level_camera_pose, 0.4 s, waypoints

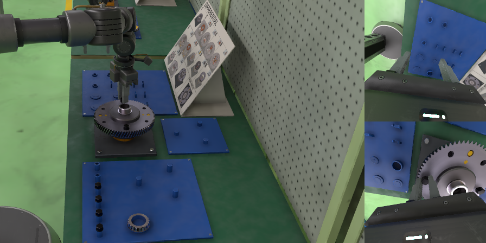R -126 881 1458, 0 100 0, 58 0 -81, 17. L -252 826 1701, 0 100 0, 98 0 21, 75. Base. Camera 987, 5 55 83, 100 -9 0
R468720614500600500558500419017 L437707675500600500598500521075 B500500500

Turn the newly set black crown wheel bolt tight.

R468721614500600500568500427027
